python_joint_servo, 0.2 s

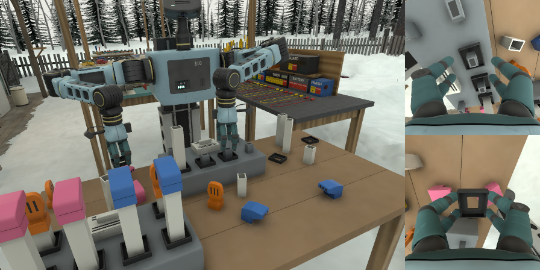R joints 106 94 -111 130 -95 87 28, 345 -358 112, 1 -1 -100, -99 -15 -1, 46, tips 19 -30 131, 19 32 131, -19 32 131, -19 -30 131. L joints 105 14 -106 91 -76 78 55, 453 -2 143, 0 0 -100, 95 -30 0, 63, tips 19 40 131, 19 -40 131, -19 -40 131, -19 40 131. Torso joints 651. Base. Camera 1124 -363 505, -85 34 -40, 39 92 -4
right.servo_j([1.858, 1.642, -1.941, 2.272, -1.655, 1.517, 0.485])
right.gripper.move(0.046)
right.move_thumb(0.019, -0.030, 0.131)
right.move_index(0.019, 0.032, 0.131)
right.move_middle(-0.019, 0.032, 0.131)
right.move_ring(-0.019, -0.030, 0.131)
left.servo_j([1.827, 0.250, -1.848, 1.581, -1.321, 1.359, 0.964])
left.gripper.move(0.063)
left.move_thumb(0.019, 0.040, 0.131)
left.move_index(0.019, -0.040, 0.131)
left.move_middle(-0.019, -0.040, 0.131)
left.move_ring(-0.019, 0.040, 0.131)
torso.move(0.651)
base.move(0.000, 0.000, 0.000)

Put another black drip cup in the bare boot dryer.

right.servo_j([1.902, 1.443, -1.879, 2.335, -1.528, 1.557, 0.791])
right.gripper.move(0.031)
right.move_thumb(0.019, -0.009, 0.125)
right.move_index(0.019, -0.002, 0.119)
right.move_middle(-0.019, -0.002, 0.119)
right.move_ring(-0.019, 0.001, 0.119)
left.servo_j([1.865, 0.515, -1.870, 1.780, -1.347, 1.378, 0.613])
left.gripper.move(0.064)
left.move_thumb(0.019, 0.039, 0.131)
